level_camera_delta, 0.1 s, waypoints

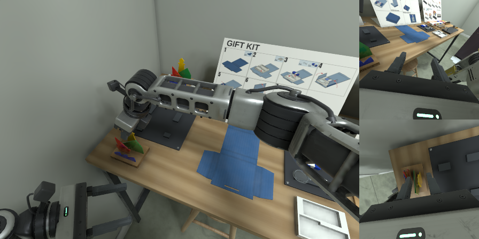R -160 426 360, -37 92 15, 38 0 93, 38. L -127 418 139, 91 28 32, 33 3 -95, 66. Base. Head 0 46. Camera 516, 0 72 69, 100 0 0

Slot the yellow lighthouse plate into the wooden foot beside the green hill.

R517451490499500498526 L500499500500500500500 B500500500 E503495
